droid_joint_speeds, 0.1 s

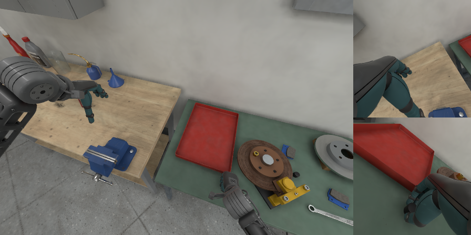R joints -9 29 -27 120 -8 -75 54, 417 -208 26, 0 -1 -100, 96 -27 0, 17, tips 15 29 124, 24 60 126, 6 62 126, -10 43 56. L joints 58 58 -36 112 59 -92 37, 557 308 397, 0 0 -100, -100 0 0, 96, tips 15 12 123, 21 -106 124, 4 -106 125, -13 -107 122. Torso joints 443. Base. Camera 234 5 780, 61 4 -79, 7 -100 0

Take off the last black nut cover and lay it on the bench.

[0.01, -0.01, -0.02, -0.02, -0.01, 0.00, -0.01, 0.98, 0.000, 0.000, 0.000, 0.000, 0.000, 0.000, 0.000, 0.000, 0.000, 0.000, 0.000, 0.000, 0.00, 0.00, 0.00, 0.00, 0.00, 0.00, 0.00, 0.00, 0.000, 0.000, 0.000, 0.000, 0.000, 0.000, 0.000, 0.000, 0.000, 0.000, 0.000, 0.000, 0.000, 0.000, 0.000, 0.00]
